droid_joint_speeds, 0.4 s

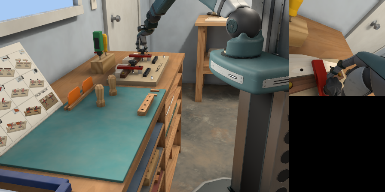R joints 77 56 69 16 2, 248 -713 891, 1 -1 -100, 20 -98 1, 9, tips -1 29 125, 32 63 126, 6 44 70. Torso joints 638. Base. Camera 671 857 1284, -24 -89 -39, -96 27 -3

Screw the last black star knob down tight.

[0.00, 0.00, 0.00, 0.00, 0.00, 1.00, 0.007, -0.001, -0.005, -0.007, 0.003, -0.003, 0.000, 0.000, 0.000, 0.000, 0.000, 0.000, 0.000]
